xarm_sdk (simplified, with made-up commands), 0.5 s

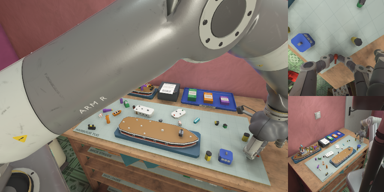R 693 -282 34, 0 0 -100, 97 -24 -1, 10, tips 0 -18 176, 30 116 164, 0 15 177, -30 110 169. Base. Camera 191 -269 505, 56 64 -53, 73 -68 -5
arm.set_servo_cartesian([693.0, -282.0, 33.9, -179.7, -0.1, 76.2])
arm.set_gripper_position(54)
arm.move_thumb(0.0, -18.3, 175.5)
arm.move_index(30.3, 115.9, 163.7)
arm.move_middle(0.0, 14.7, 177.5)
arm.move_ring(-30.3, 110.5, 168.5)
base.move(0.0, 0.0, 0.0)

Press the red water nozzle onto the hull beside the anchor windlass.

arm.set_servo_cartesian([672.4, -246.6, 87.9, -179.1, -0.2, 85.9])
arm.set_gripper_position(0)
arm.move_thumb(0.0, -10.5, 172.6)
arm.move_index(30.3, 100.5, 173.6)
arm.move_middle(0.0, 4.1, 172.9)
arm.move_ring(-30.3, 109.5, 169.5)
